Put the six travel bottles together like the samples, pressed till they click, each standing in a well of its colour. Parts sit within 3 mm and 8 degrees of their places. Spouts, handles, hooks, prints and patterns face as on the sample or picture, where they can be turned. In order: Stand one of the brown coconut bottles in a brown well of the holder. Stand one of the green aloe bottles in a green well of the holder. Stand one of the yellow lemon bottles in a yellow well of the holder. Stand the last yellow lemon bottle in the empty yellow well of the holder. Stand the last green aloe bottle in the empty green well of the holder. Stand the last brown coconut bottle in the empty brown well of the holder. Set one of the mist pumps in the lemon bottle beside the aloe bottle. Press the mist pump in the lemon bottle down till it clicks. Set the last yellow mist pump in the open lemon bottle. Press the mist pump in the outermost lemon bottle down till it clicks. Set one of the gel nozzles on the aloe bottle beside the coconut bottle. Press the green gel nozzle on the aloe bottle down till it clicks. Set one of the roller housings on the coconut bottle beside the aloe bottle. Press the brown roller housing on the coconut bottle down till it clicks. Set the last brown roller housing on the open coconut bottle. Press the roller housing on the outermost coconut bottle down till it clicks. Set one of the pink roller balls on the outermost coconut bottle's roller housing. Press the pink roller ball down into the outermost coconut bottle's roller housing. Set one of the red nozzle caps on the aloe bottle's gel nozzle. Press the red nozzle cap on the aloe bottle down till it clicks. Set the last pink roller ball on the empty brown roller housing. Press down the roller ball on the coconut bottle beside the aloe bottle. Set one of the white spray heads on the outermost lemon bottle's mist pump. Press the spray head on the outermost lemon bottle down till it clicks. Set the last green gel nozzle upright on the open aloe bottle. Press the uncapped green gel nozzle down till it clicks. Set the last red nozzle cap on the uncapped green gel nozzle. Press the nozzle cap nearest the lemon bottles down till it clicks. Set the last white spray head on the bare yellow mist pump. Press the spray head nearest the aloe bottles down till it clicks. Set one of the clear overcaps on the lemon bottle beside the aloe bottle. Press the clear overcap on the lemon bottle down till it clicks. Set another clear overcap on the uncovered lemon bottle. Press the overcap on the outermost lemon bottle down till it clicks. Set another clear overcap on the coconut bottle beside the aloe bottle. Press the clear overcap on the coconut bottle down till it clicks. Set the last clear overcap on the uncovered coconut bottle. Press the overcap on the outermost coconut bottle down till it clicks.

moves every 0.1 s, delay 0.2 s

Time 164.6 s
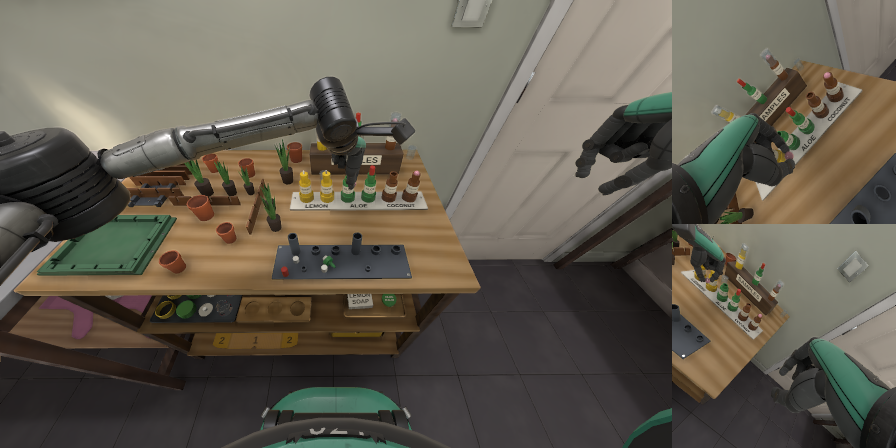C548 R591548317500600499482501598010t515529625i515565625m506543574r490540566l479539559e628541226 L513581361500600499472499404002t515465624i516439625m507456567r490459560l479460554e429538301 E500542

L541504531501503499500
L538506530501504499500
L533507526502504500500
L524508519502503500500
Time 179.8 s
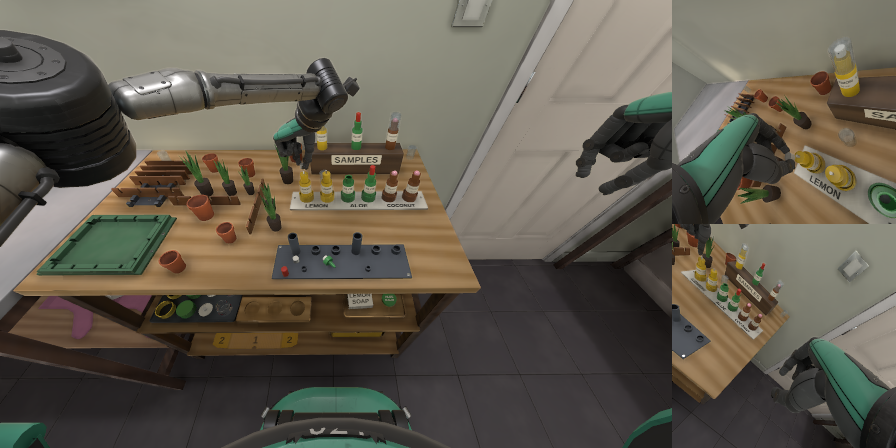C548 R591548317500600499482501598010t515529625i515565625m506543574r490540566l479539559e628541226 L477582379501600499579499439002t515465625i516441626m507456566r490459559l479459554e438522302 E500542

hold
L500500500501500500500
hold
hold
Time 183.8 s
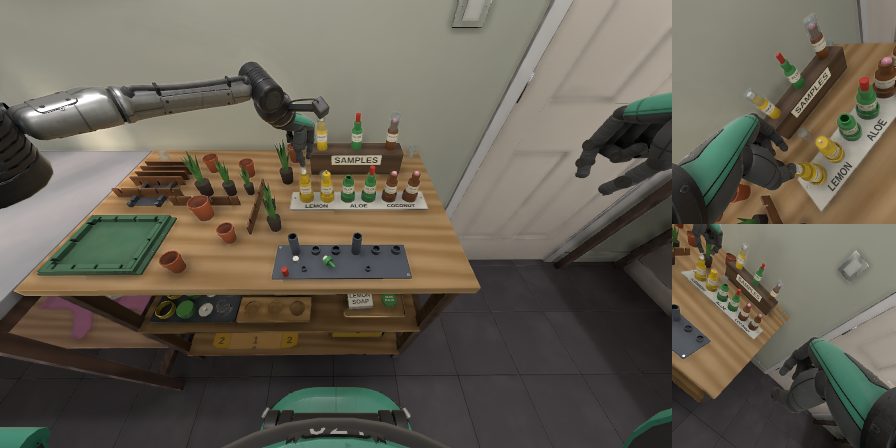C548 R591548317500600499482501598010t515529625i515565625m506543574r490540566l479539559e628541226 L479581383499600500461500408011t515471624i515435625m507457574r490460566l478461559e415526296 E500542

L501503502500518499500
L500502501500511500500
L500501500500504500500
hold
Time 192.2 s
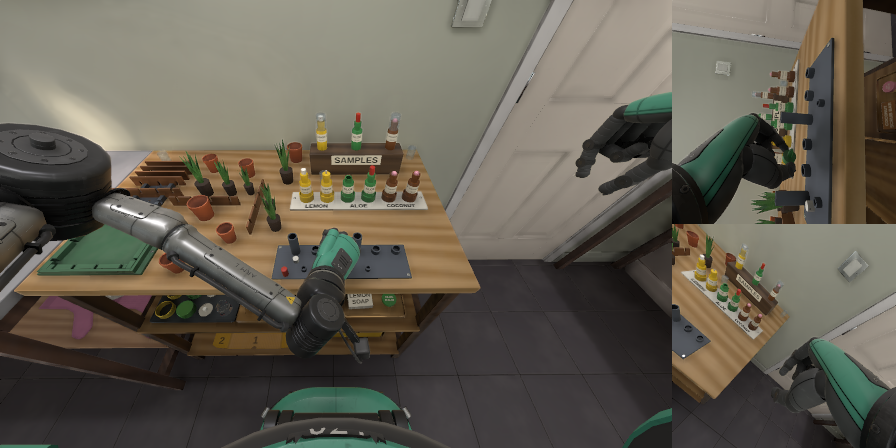C548 R591548317500600499482501598010t515529625i515565625m506543574r490540566l479539559e628541226 L496598324466571562431526433008t515469624i516436626m507457569r490459560l479460555e420535299 E500542

L503477527485501489500
L503479529485501489500
L504481530485500489500e484488491
L504482530486500488500t500494498i501506498m500499498e489490493
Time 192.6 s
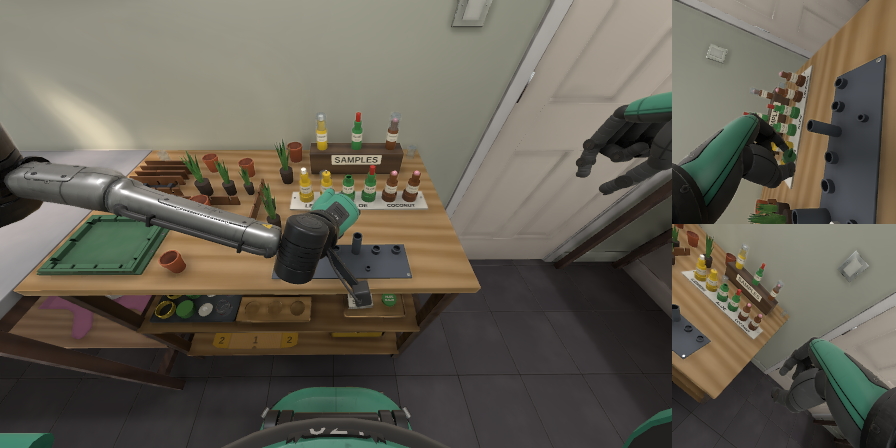C548 R591548317500600499482501598010t515529625i515565625m506543574r490540566l479539559e628541226 L498588334478587545433521428007t515469624i515437626m507457569r490459560l479459555e409529294 E500542

L504483531486500488500t500493498i501507498r499499498l500500499e492493495
L504485531486500488500t500492498i501508498m500500497l500500498e497496498
L504486532486500488500t501491498i501508498m500500497r500499498e500498500
L503488532486499488500r500499498l500499498e503501502
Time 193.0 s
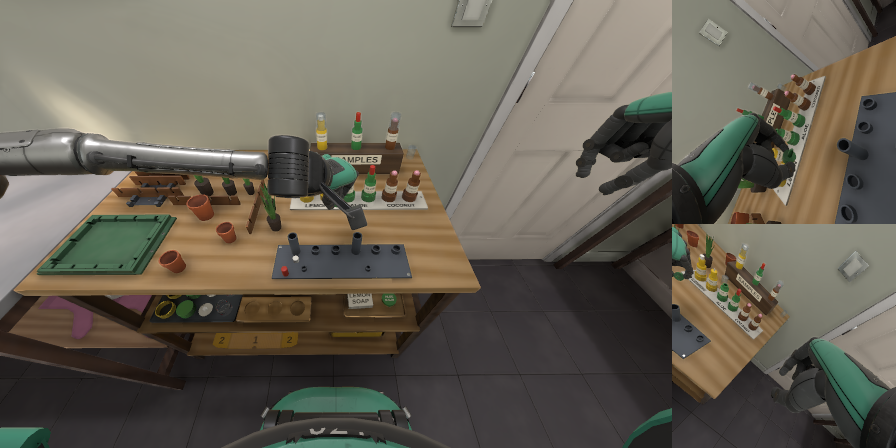C548 R591548317500600500482501598010t515529625i515565625m506543574r490540566l479539559e628541226 L500581346494596526437516424007t514469624i515437625m507456566r490459559l478459554e406525292 E500542

L504489532487499487500m499499498r500499498e508503505
L504492532487499487500t501493498i501507498e511506507
L504494533487498487500t501494498i501506498
L505496534487498487500m500500501r500500501l501500501
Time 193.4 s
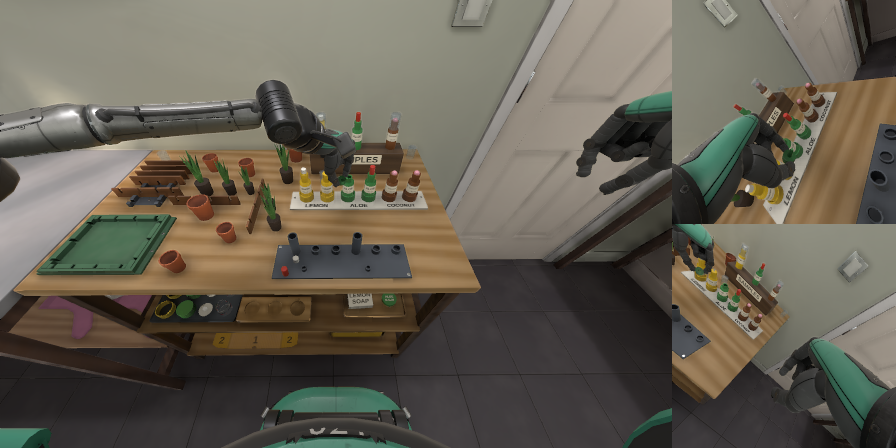C548 R591548317500600500482501598010t515529625i515565625m506543574r490540566l479539559e628541226 L502577360512599506440512421007t514468624i515437625m506455564r490458557l478458552e409526294 E500542

L504501533487498487500t500495499i501504499m500501502l501501501
L504505532487498486500t500496499m500501503r500501502l501501502
L503511529488498486500t500495499i500505499r500501502
L502517524488497486500t500496499i500505499m500500502
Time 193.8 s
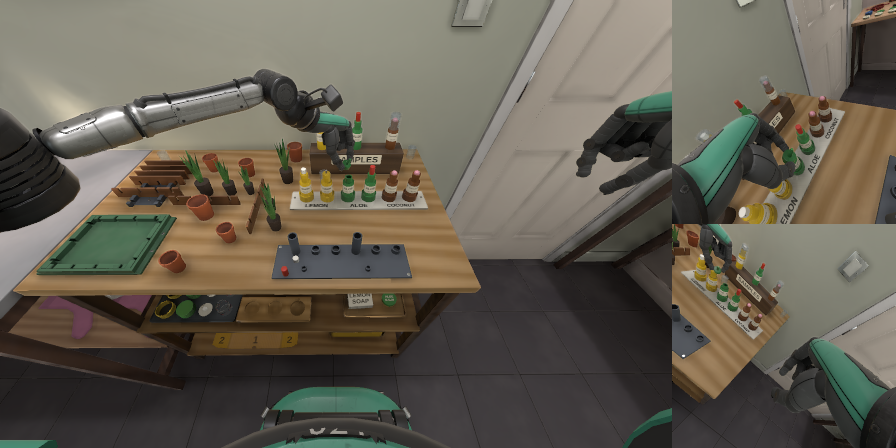C548 R591548317500600500482501598010t515529625i515565625m506543574r490540566l479539559e628541226 L505576373531594487444507418008t514469624i516437625m506456565r490458558l479459553e418534298 E500542

L500519516488497486500t500495499
L499519510488497486500
L498517505488496486500l500500501
L498514502489496487500t501496499m500500501r500500501
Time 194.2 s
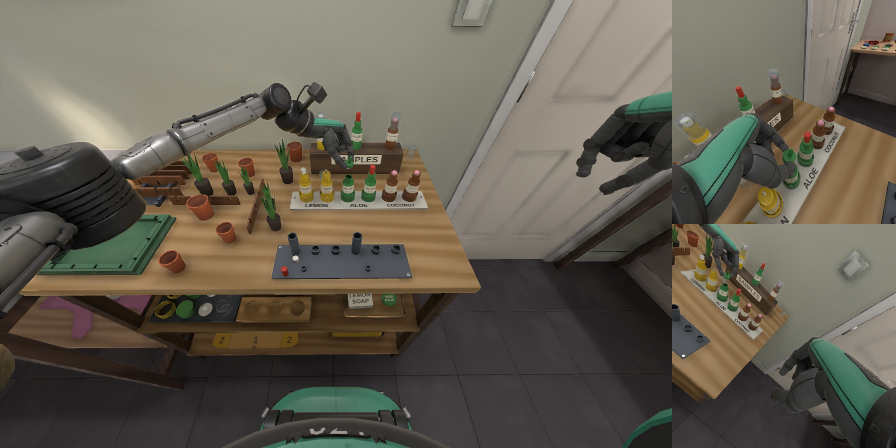C548 R591548317500600499482501598010t515529625i515565625m506543574r490540566l479539559e628541226 L506583380550582472448503415007t514469624i515436625m506456567r490459560l479459554e428545300 E500542

L498508501494498492500
L499503501498499497500
hold
hold
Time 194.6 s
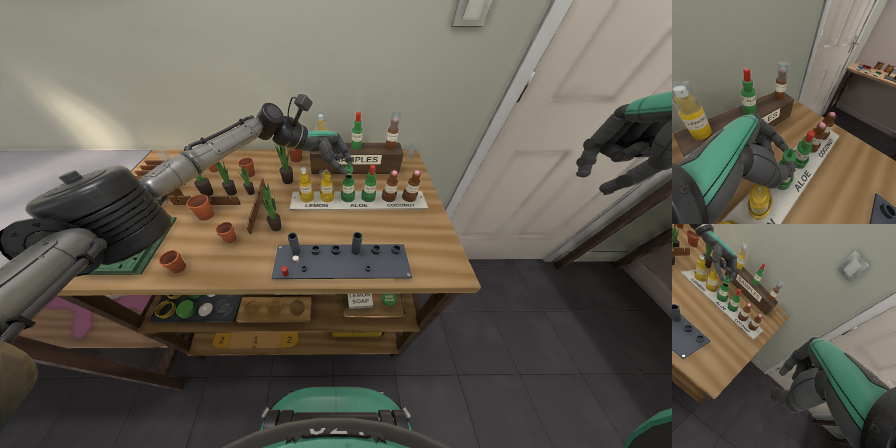C548 R591548317500600499482501598010t515529625i515565625m506543574r490540566l479539559e628541226 L506587381561571466451501413007t515469624i515436625m506456568r490459560l478459555e431550300 E500542

hold
hold
L500498500
L500498499
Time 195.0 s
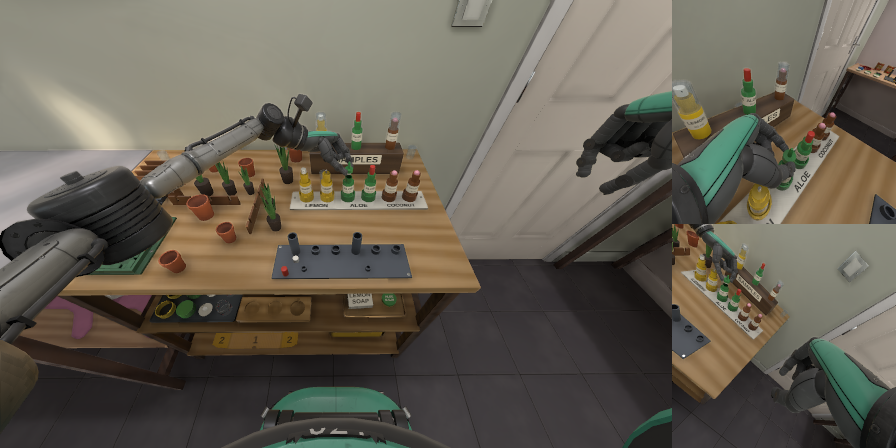C548 R591548317500600499482501598010t515529625i515565625m506543574r490540566l479539559e628541226 L506587381561571466451500413007t515469624i515437625m506456568r490459560l478459555e431550300 E500542

hold
hold
hold
L500503500500501499500
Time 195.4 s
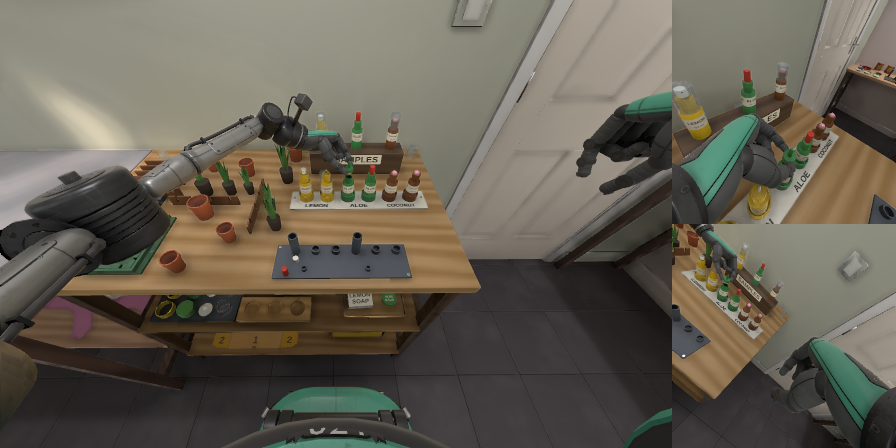C548 R591548317500600499482501598010t515529625i515565625m506543574r490540566l479539559e628541226 L506587381561572466451500413007t515469624i515437625m506456568r490459560l478459555e430550300 E500542

L500506499
L500508499500500499500
L499508500
L500507500
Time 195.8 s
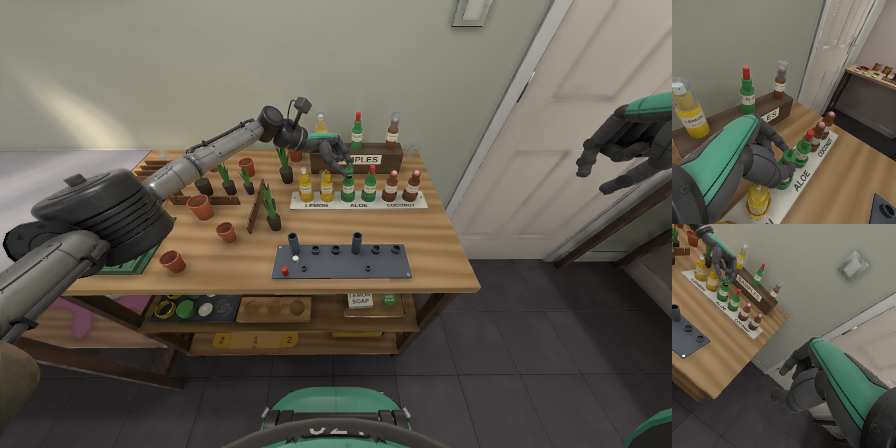C548 R591548317500600499482501598010t515529625i515565625m506543574r490540566l479539559e628541226 L506589380562571466451501413007t515469624i515437625m506456568r490459560l478459555e431551299 E500542

L500505500t499495499
hold
hold
hold
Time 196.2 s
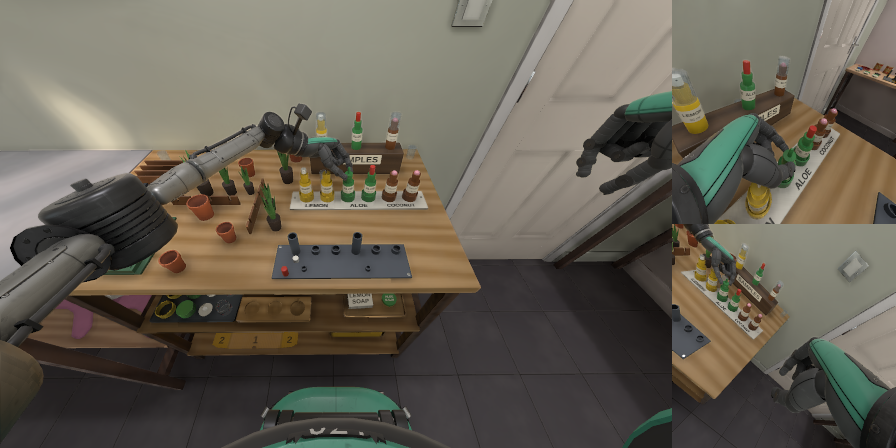C548 R591548317500600499482501598010t515529625i515565625m506543574r490540566l479539559e628541226 L506591381562571466451501413007t514469624i515436625m506456568r490459560l478459555e432552299 E500542

L500500500t500498499i501502499
L500499500t501500500i500501500
Lt500501500i500499500
L500498500t500502500i500498500
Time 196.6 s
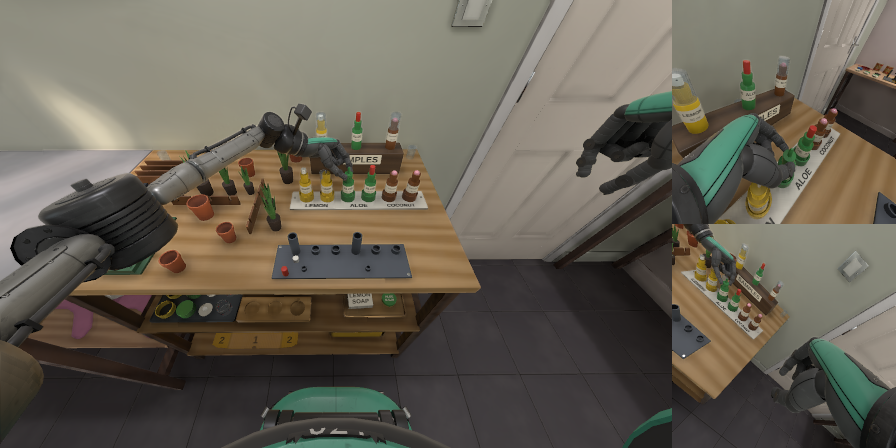C548 R591548317500600499482501598010t515529625i515565625m506543574r490540566l479539559e628541226 L506591381562571466451501413009t514469624i515436626m506456568r490459560l478459555e432552299 E500542

L500495500t500502500i500498500
L500492499t500503500i500497500
L500491499t500504500i499497500m500500502r500500502l500500502e496493501
L500489500501500501500r500501503l500501503
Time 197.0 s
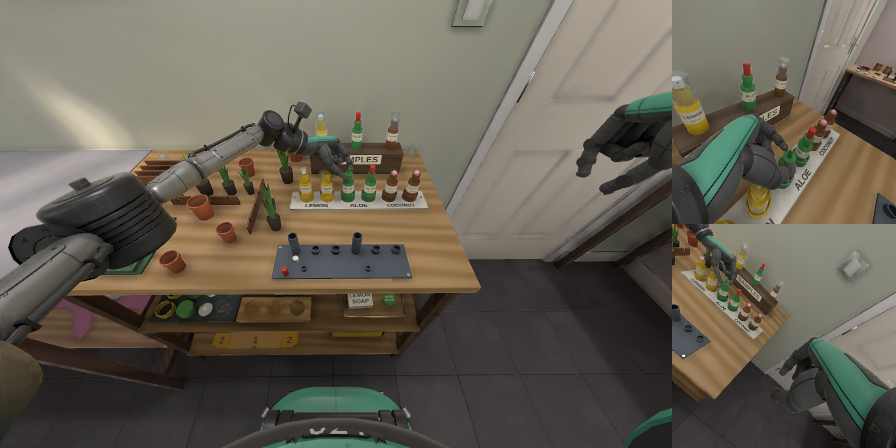C548 R591548317500600499482501598010t515529625i515565625m506543574r490540566l479539559e628541226 L506589380562571466451501413013t514472624i515433626m506456568r490459561l478459555e431551299 E500542

L501483500504500506500t501502500i500499500m500500502r500502503l501502503
L502479499507500512500m500500502r500501503l501501503
L502483498508500515500m500500502
L503492498509500516500m500500502r500500502
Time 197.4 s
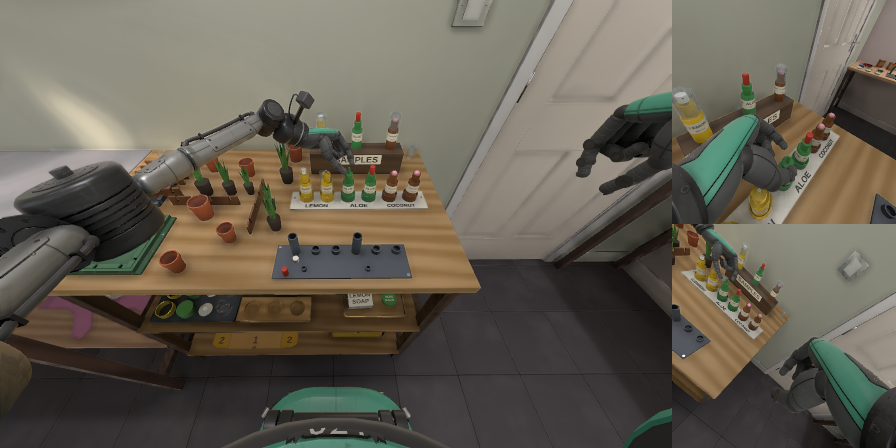C548 R591548317500600499482501598010t515529625i515565625m506543574r490540566l479539559e628541226 L506582381553580471451502413016t515475624i515431626m506456571r490460565l479461559e428545300 E500542

L503498498509500516500m500500502r500500501
L503499498508500515500m500500502
L503499498508500515500m500500502
L504498498509500516500e506478502
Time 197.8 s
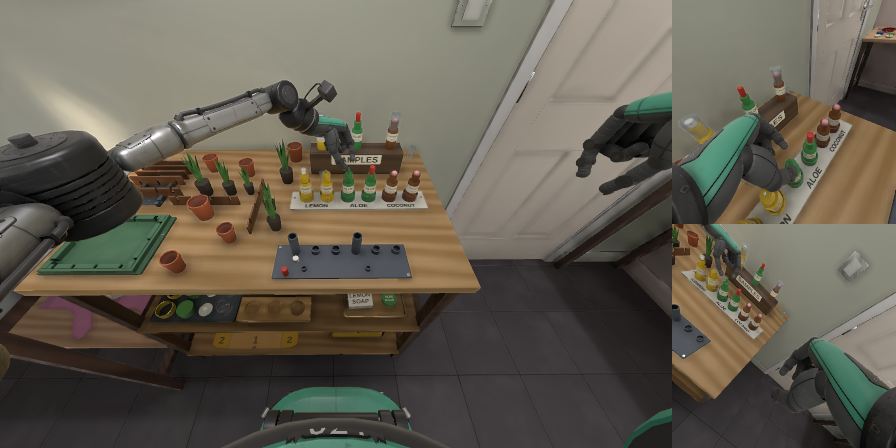C548 R591548317500600499482501598010t515529625i515565625m506543574r490540566l479539559e628541226 L507582380536591481451501413016t515475624i515431626m506457573r490460566l479461559e427537301 E500542

L504498498509500516500e508477502
L503500498508500516500
L503510498508500515500
L503517499508500514500
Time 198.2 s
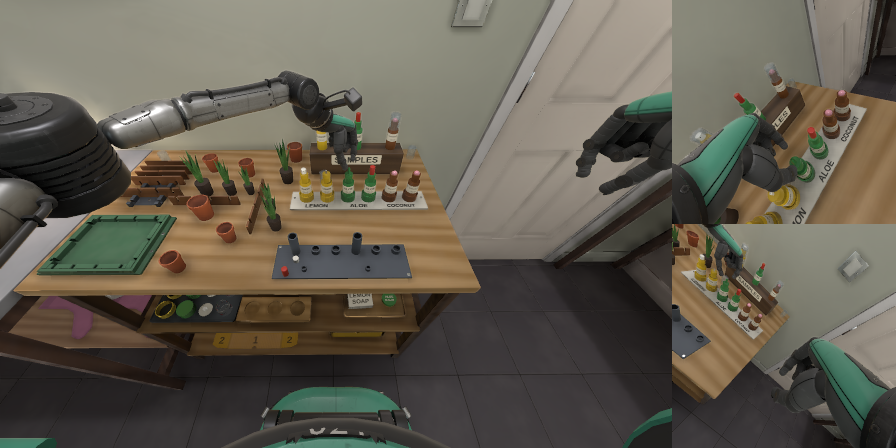C548 R591548317500600499482501598010t515529625i515565625m506543574r490540566l479539559e628541226 L507582380514599493451500413016t515475624i515431626m506457574r490460566l479461559e430529302 E500542

L503514498505500509500
hold
hold
hold
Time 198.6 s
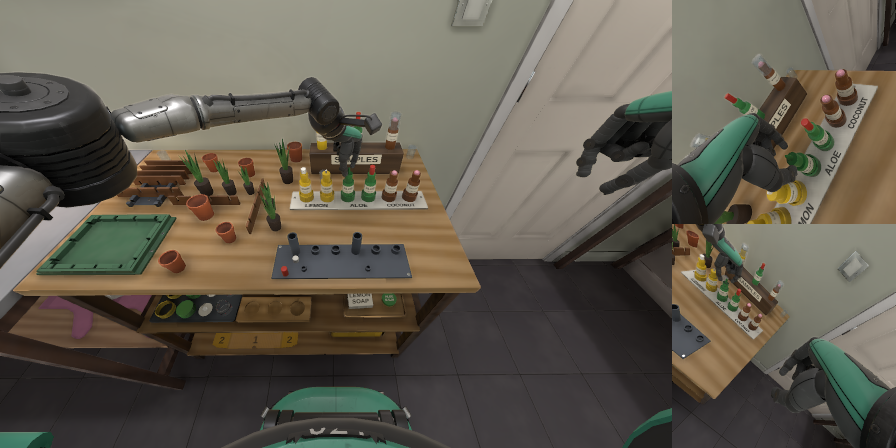C548 R591548317500600499482501598010t515529625i515565625m506543574r490540566l479539559e628541226 L508587380500600500451500413016t515475624i515431626m506457574r490460566l479461559e433527302 E500542

Lt500495500i500505500
hold
Lt500495500i500506500
Lt500496500i500506500
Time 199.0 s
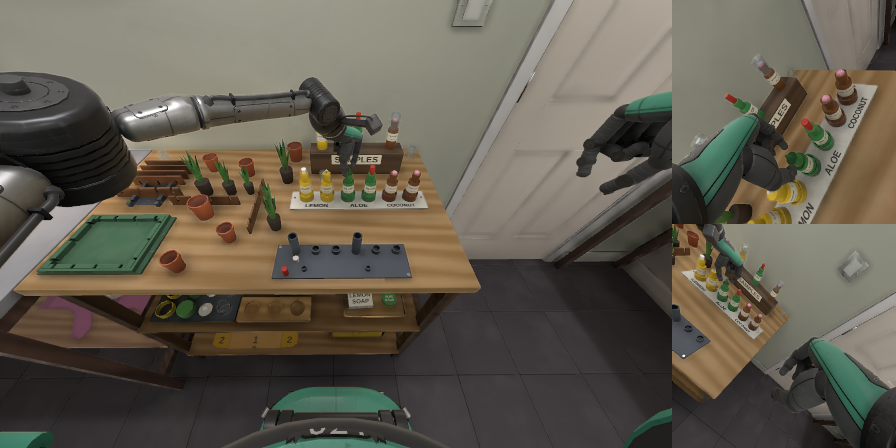C548 R591548317500600499482501598010t515529625i515565625m506543574r490540566l479539559e628541226 L508587380500600500451500413011t515471624i515435626m506457574r490460566l479461559e433527302 E500542

Lt500496500i500505500
Lt499500500i500502500
Lt500493498i501508497m500500499r500500499l500500499
Lt500498500i500501500m500500501r499500500l500500501
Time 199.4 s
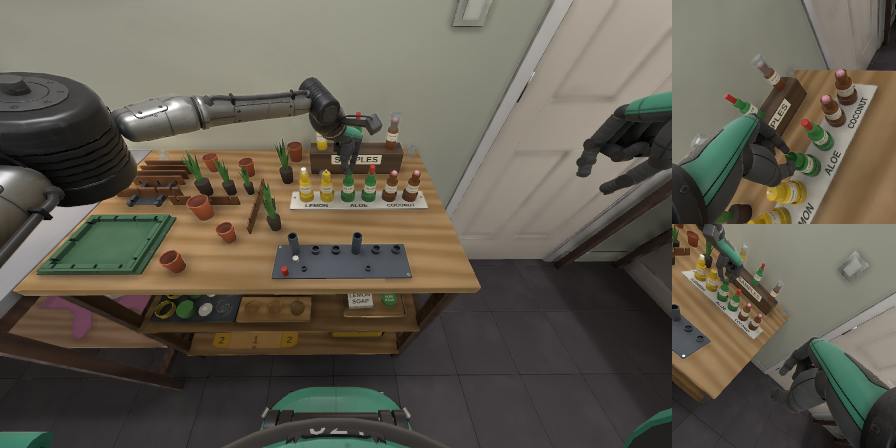C548 R591548317500600499482501598010t515529625i515565625m506543574r490540566l479539559e628541226 L508587380500600500451500413004t515467624i516440626m506457574r490460566l479461559e433527302 E500542

L499501500t501496499i501504499m499500500l500500499
L499503500t501492497i502509497m500500497r500499498l500500498
L500506499t501488496i502512495r501500497l501500497
L500508499t500492498i501509497m500500497
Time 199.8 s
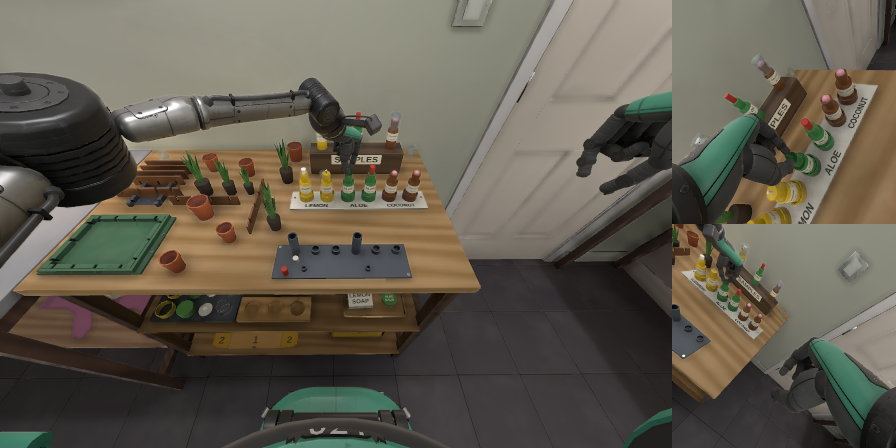C548 R591548317500600499482501598010t515529625i515565625m506543574r490540566l479539559e628541226 L507587380500600500451500413000t516463623i517445624m506456573r490460565l479461559e433528302 E500542

L500512499m500500497r500500497l501499497
L500517499500500501500t501494498i501507498m500500497
L499521499t501495498i501505498m500500497r500500497l500500498
L499524499t501496499i501504499m500500497r500500497l500500498
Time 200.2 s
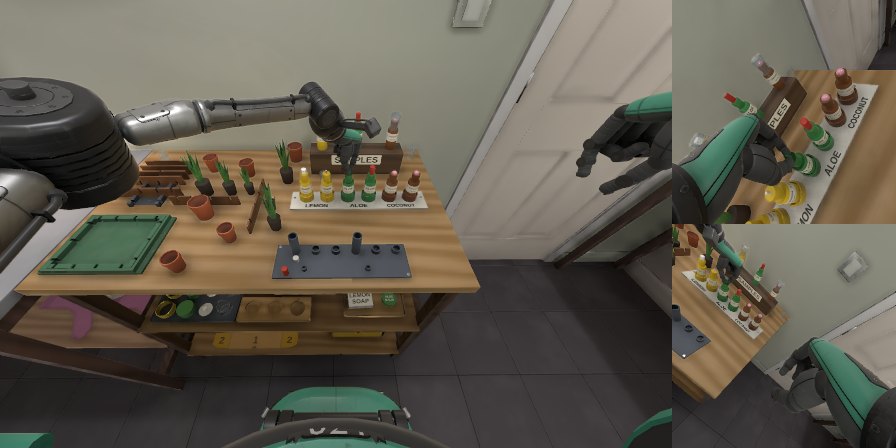C548 R591548317500600500482500598010t515529625i515565625m506543574r490540566l479539559e628541227 L508588381501600502451502413000t515463623i516446624m506456569r490460561l479460555e433529303 E500542

L498525499t501496499m500500497l500500498
L498525499t502491498i501506498m500500497r500499498l500499498
L497521499t503488497i501509497
L497514499m500499498r499499499l500499499e502500501
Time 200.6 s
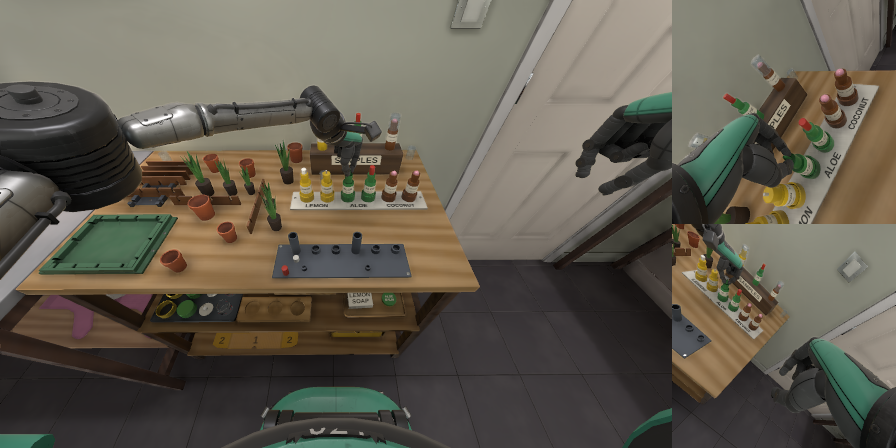C548 R591548317500600500482500598010t515529625i515565625m506543574r490540566l479539559e628541228 L508589381502600503451503413000t514465623i517447623m506456565r491460558l479460553e434529304 E500542

L497508500r499499499l500499499
L497503500t503490497i502508497
L498501500t502493498i501506498m500500499r500499499
Lt501496499i500504499r500499499
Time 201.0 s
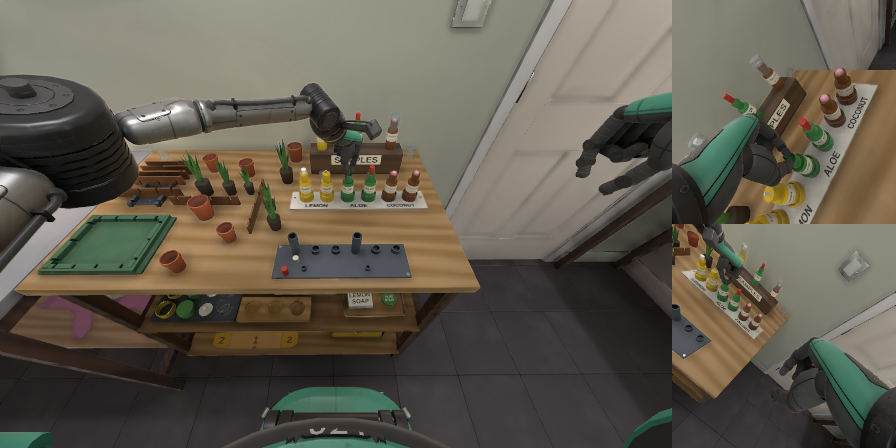C548 R591548317500600499482501598010t515529625i515565625m506543574r490540566l479539559e628541226 L508588380501600501451501413000t514463623i517446624m506455563r490458557l478458551e433528302 E500542

Lt501498499i500503499
Lt501499500i500502499m500500502r500500501l500500501
Lt501500500i500501500m500501503r500500502l501501502
L499502500m500500501r500500501l500500501
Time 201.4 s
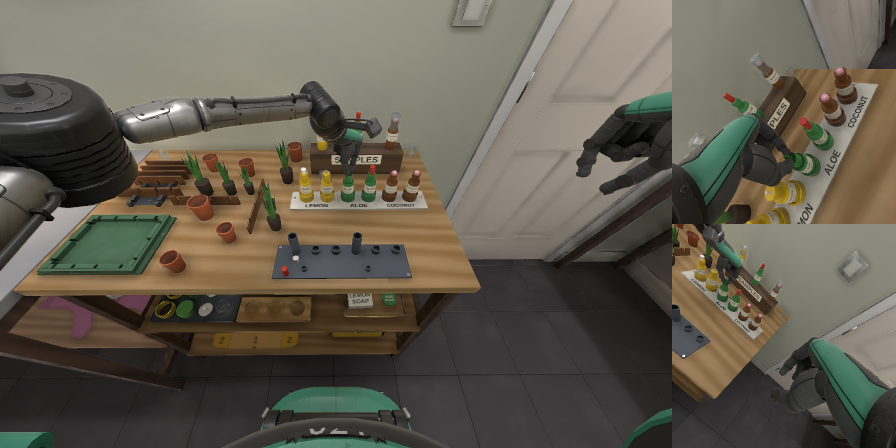C548 R591548317500600500482500598010t515529625i515565625m506543574r490540566l479539559e628541226 L508588380500600501451501413000t514464623i516446624m506455563r490458557l478458551e434528302 E500542

L499501500t500499500i500501500m500500498r500500499l500500499
Lt500501500i500499500m500500498
L499500500i500498500m500500499
L499493500t500502500i500497500
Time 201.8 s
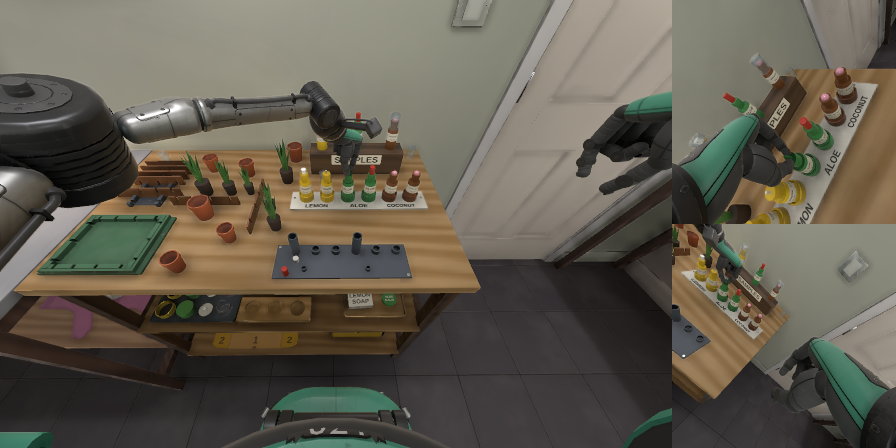C548 R591548317500600500482501598010t515529625i515565625m506543574r490540566l479539559e628541226 L508588380500600501451501413000t514465624i516445625m507456563r490458557l478459552e433528302 E500542

L500481499t500503500i499497500
L494477489500502500500t500507500i499491500m500501503r500501502l500500501
L484484472500505500500t501506501m500501507r500501506l501502505
L475493460500506500500t501505501i500493501m500500505l500501504e455487486
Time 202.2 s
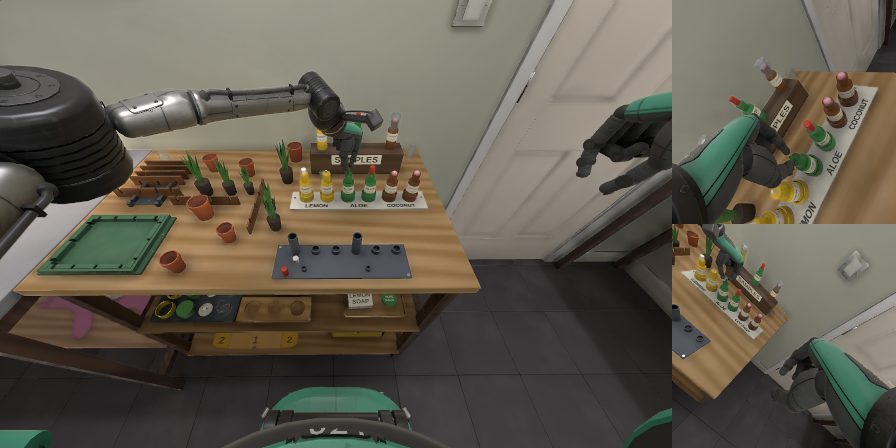C548 R591548317500600499482501598010t515529625i515565625m506543574r490540566l479539559e628541226 L507582378500600501450500413006t514469624i516440625m507456564r490458557l478459552e431525301 E500542

L472499455499506500500i500497501m500500503e454488482
L473502454499507500500m500500502r500500502l500500502
L474505454499507500500i499499500r500500502
L474507455499507500500m500500502r500500502
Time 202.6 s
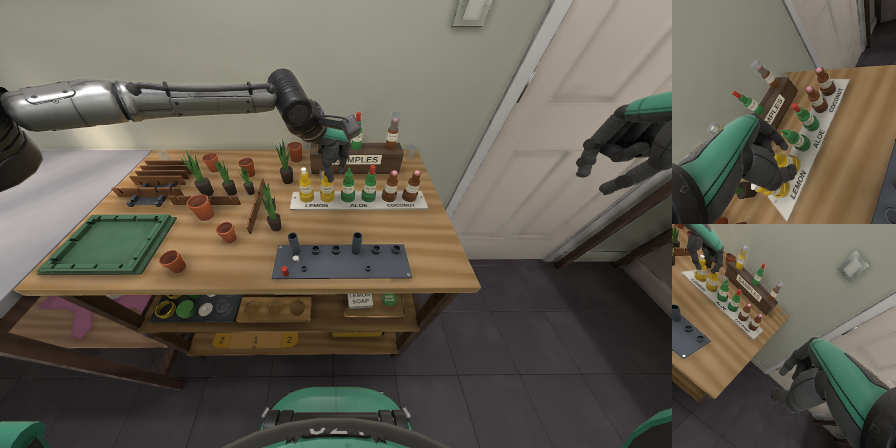C548 R591548317500600499482501598010t515529625i515565625m506543574r490540566l479539559e628541226 L496581360500600501442501418014t515473624i516433626m507457569r490459563l478460556e412520294 E500542

L473508455499507500500m500500502r500500502l500500502
L473510455499507500500m500500502e464503471
L474512455499506500500m500500502l501500501
L475514455499506500500m499500502l501500501
